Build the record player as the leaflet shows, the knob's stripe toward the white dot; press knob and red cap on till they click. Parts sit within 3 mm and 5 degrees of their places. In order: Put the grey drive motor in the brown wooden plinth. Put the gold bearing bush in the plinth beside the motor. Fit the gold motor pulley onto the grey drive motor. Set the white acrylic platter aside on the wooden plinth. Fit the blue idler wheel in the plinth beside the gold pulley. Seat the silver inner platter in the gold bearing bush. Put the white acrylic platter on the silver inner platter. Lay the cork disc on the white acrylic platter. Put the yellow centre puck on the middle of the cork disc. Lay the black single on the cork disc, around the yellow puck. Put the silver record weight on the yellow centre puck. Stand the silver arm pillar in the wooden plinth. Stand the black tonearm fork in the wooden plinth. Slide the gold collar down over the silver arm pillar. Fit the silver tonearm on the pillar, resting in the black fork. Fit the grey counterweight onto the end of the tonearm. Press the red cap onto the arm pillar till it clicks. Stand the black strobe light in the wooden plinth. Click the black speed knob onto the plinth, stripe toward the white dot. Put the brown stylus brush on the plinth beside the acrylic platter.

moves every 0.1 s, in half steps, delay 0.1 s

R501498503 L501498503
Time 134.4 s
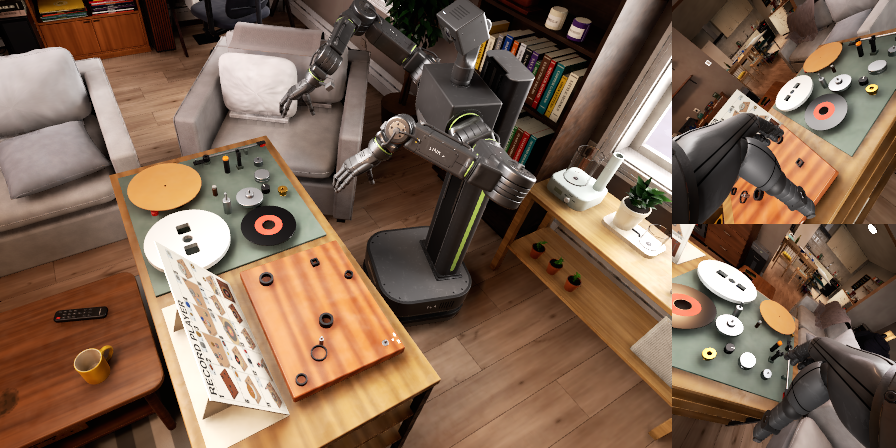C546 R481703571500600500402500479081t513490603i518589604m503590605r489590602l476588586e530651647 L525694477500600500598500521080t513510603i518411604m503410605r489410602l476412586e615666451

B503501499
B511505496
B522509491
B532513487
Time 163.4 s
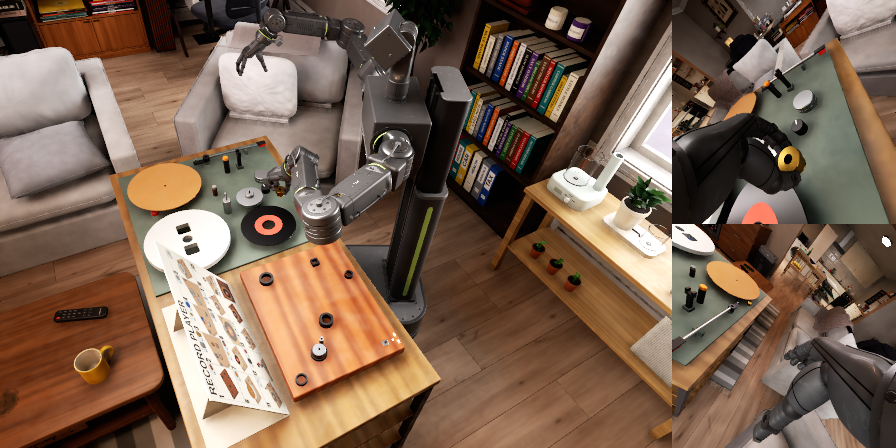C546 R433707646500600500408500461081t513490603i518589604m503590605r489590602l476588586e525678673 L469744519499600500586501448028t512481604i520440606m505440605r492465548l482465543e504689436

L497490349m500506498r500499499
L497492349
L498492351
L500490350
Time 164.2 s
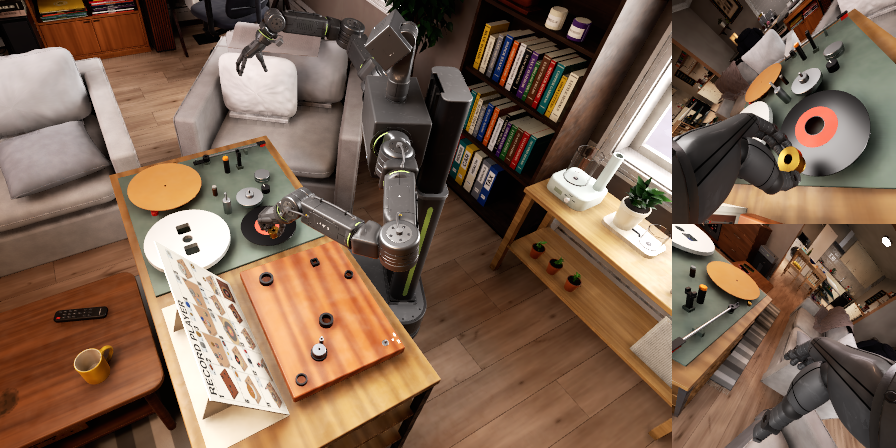C546 R433707646500600500408500461081t513490603i518589604m503590605r489590602l476588586e525678673 L469741474500600501586501449028t512481604i520440606m505441605r492464547l482465543e549689418

L536490354e586512509
L544490356e583516511
L556488364t502487497e579520514
L568486369
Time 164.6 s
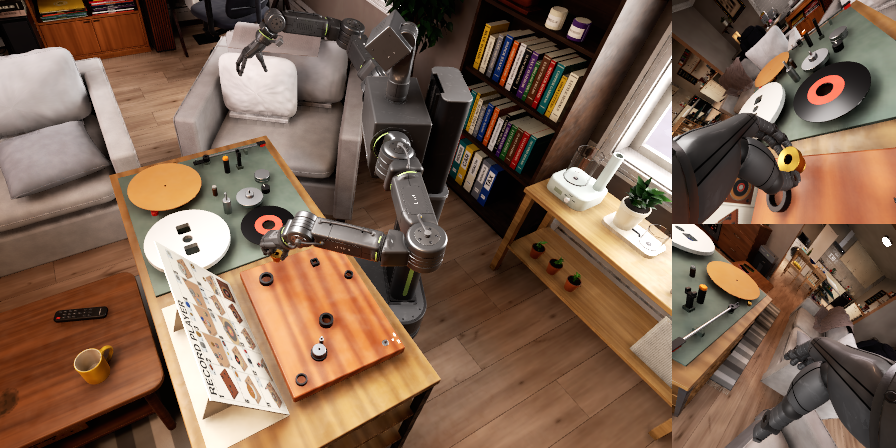C546 R433707646500600500408500461081t513490603i518589604m503590605r489590602l476588586e525678673 L474739447499600501586501449028t512481604i520440606m505441605r492464547l482465543e565691419

L582488376
L592488382
L599488389
L604488391e566516528
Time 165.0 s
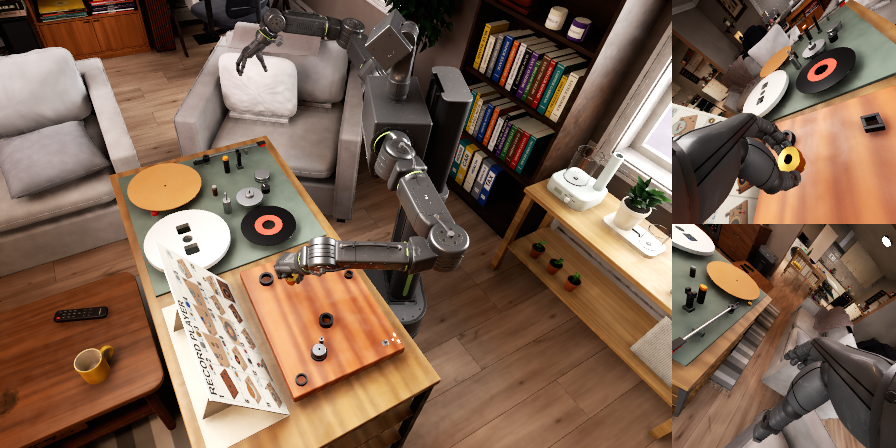C546 R433707645500600500408500461081t513490603i518589604m503590605r489590602l476588586e525678673 L487738426499600501586501449028t512481604i520440606m505441605r492464547l482465543e578693422

L605490397e557504526
L602492402e551484523
L588504418e534470515
L563522442e521476510
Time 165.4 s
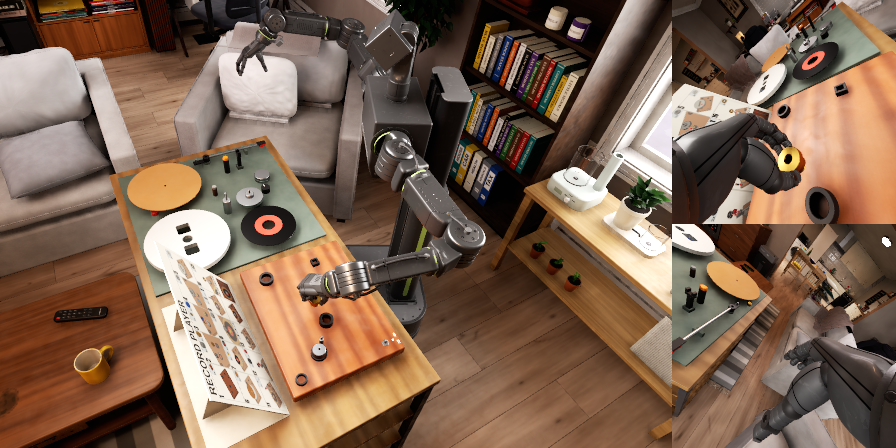C546 R433707645500600500408500461081t513490603i518589604m503590605r489590602l476588586e525678673 L504736410498600501586502449028t512481604i520440606m505441605r492464547l482465543e588694427

L535530467e507494504
Le502500501
hold
hold
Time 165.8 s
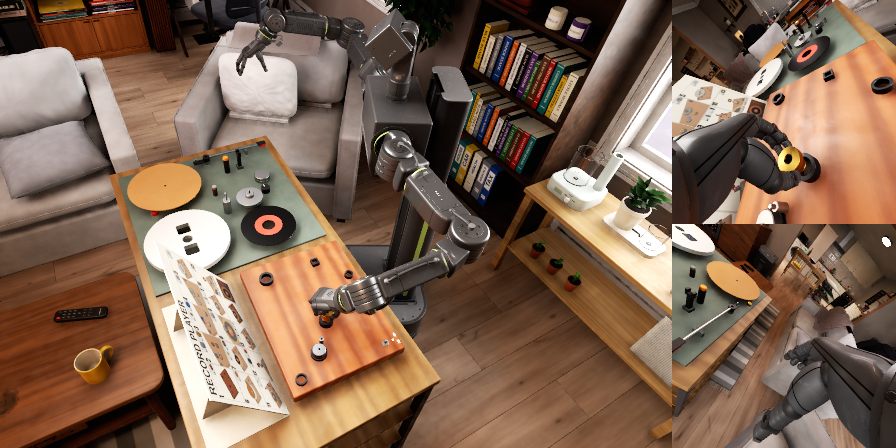C546 R433707645500600500408500461081t513490603i518589604m503590605r489590602l476588586e525677673 L510740404499600501586501449028t512481604i520440606m505441605r492464547l482465543e591692428

hold
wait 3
L502500501
L501500504
hold
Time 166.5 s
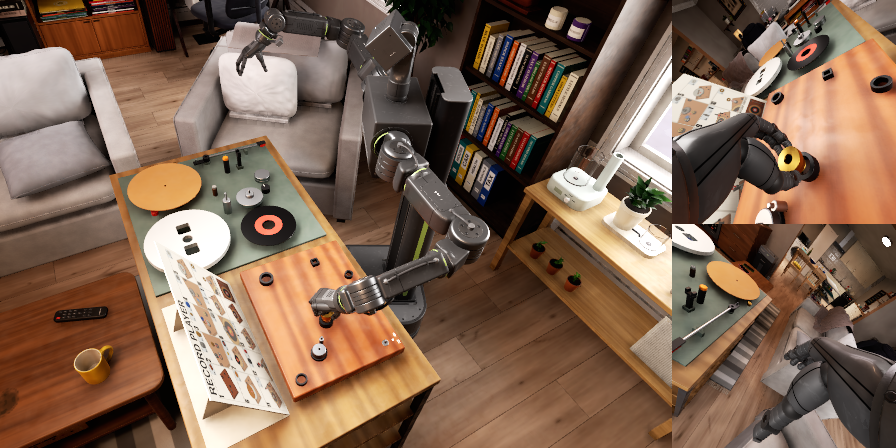C546 R433707645500600500408500461081t513490603i518589604m503590605r489590602l476588586e525678673 L510740404500600500586501449028t512481604i520440606m505441605r492464547l482465543e591692428

hold
L502498501
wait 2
L502500500
L504504499
L504506499
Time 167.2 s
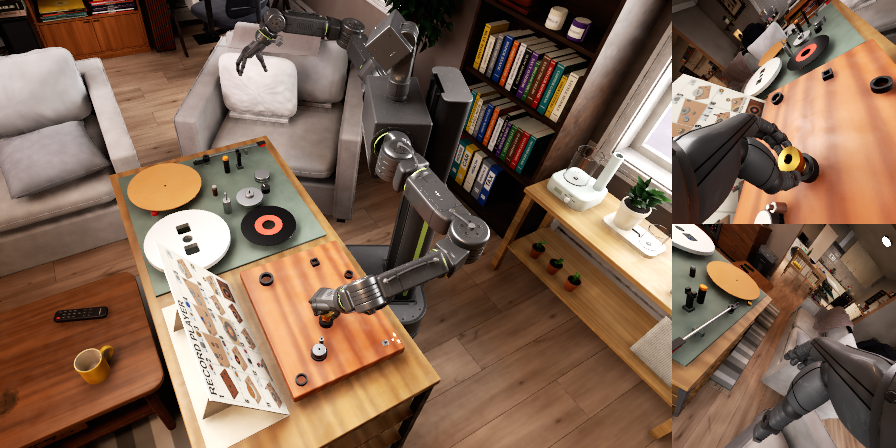C546 R433707645500600500408500461081t513490603i518589604m503590605r489590602l476588586e525678673 L510741404500600500586500449028t512481604i520440606m505441605r492464547l482465543e591692428

L504508499
L502510500
L502510500
L502512501
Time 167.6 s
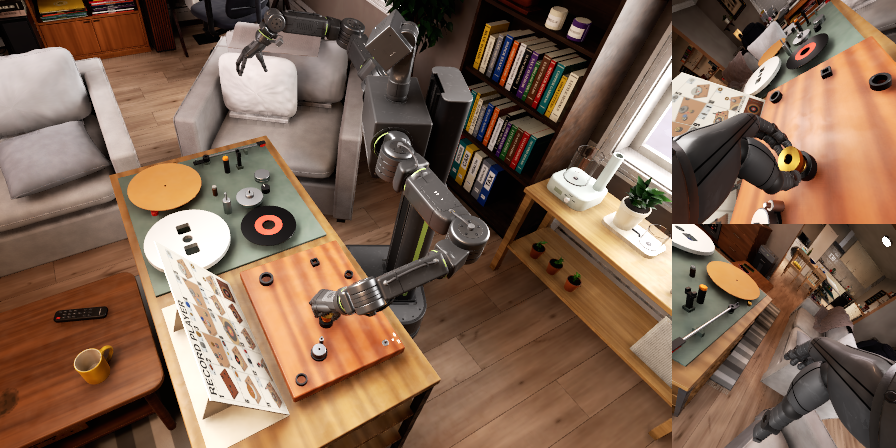C546 R433707645500600500408500461081t513490603i518589604m503590605r489590602l476588586e525678673 L510742404500600500586501449028t512481604i520440606m505441605r492464547l482465543e591692428

L502512501
L502512501
L502512500
L502510500
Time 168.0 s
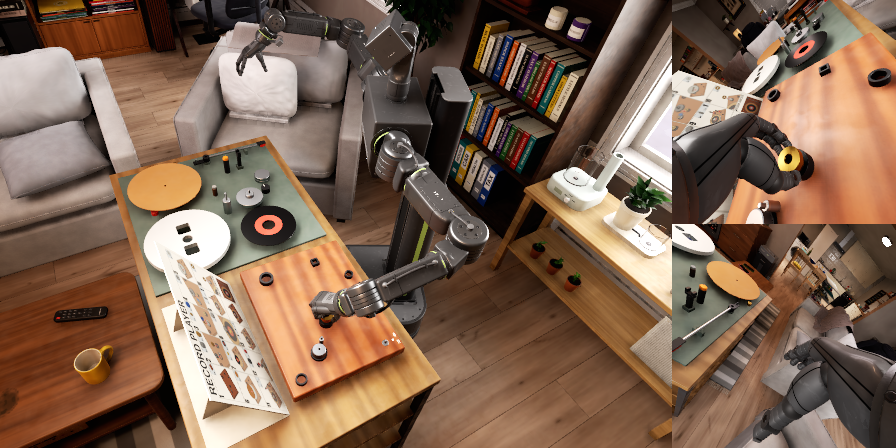C546 R433707646500600500408500461081t513490603i518589604m503590605r489590602l476588586e525678673 L510744404500600500586500449028t512481604i520440606m505441605r492464547l482465543e591692428

L502510500
L502508500
hold
hold
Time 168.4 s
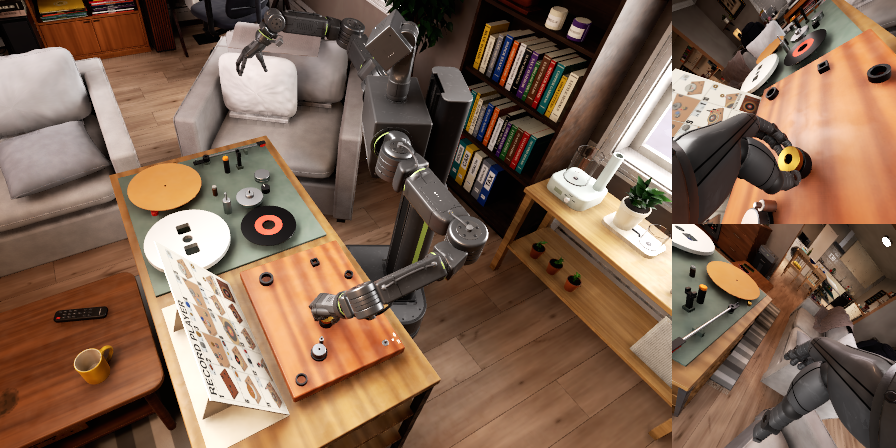C546 R433707646500600500408500461081t513490603i518589604m503590605r489590602l476588586e525678673 L510746404500600500586501449027t512481604i520440606m505441605r492464547l482465543e591693428

L502502500
hold
hold
Lt501494499i500504499m500502500
Lt499500500i500500501m500500501
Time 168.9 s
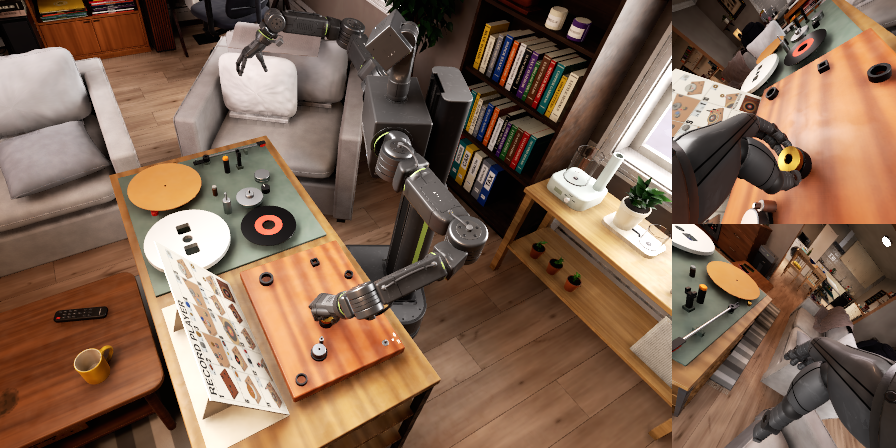C546 R433707646500600500408500461081t513490603i518589604m503590605r489590602l476588586e525678673 L510746404499600500586501449028t513481604i520440606m505441605r492464547l482465543e591693428

Lt500501500i500499500m500499500
Lt500501500i500498500m500498500
Lt500502500i500498499m500497500
Lt500502500i500497500m500496501
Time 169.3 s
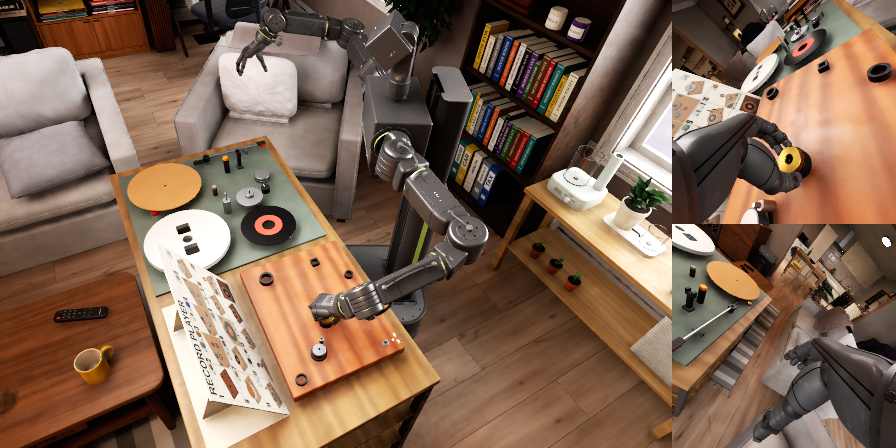C546 R433707646500600500408500461081t513490603i518589604m503590605r489590602l476588586e525678673 L510746404499600500586501449031t512483604i520438606m505440604r492464547l482465543e591693428

Lt500505500i500494500m500491501r500501503l500501503
Li500495500
Lm500497500r500502506l501502505
Li500500499r500501503l500501503
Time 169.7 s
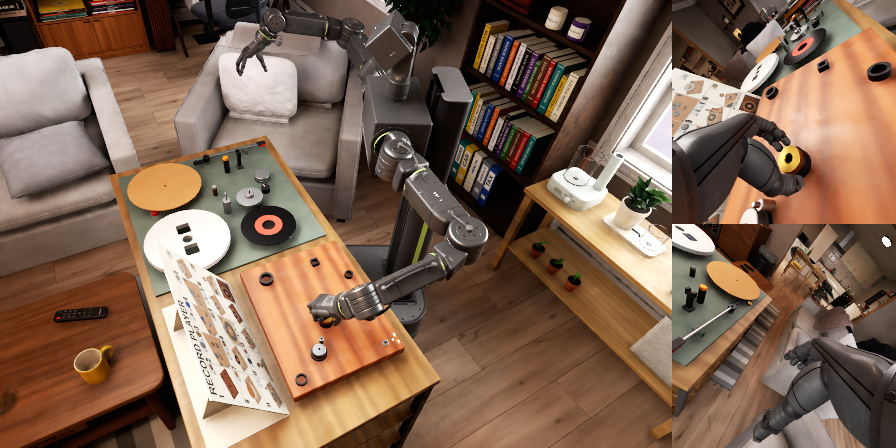C546 R433707645500600500408500461081t513490603i518589604m503590605r489590602l476588586e525678673 L510747404500600500586500449042t512487604i520433606m505432605r492465550l481466545e591693428

L502486501l500500502
L502462501r500500502l500500501
L502442501l500500501
L502432501l500500501
